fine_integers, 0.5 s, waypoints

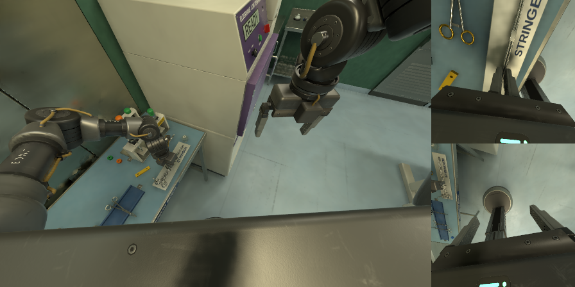R 340 -184 1337, 0 0 -100, 0 -100 0, 110. L 465 223 917, 0 0 -100, -39 -92 0, 8. Camera 121 -4 1623, 55 -3 -83, -6 -100 0
34023,-18407,133706,-31395,9,-19,11000,46542,22297,91722,-30760,6315,-29,788

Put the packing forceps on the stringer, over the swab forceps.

34002,-18404,133704,-31393,36,-18,11000,46529,22310,91085,-30764,6293,-71,2787
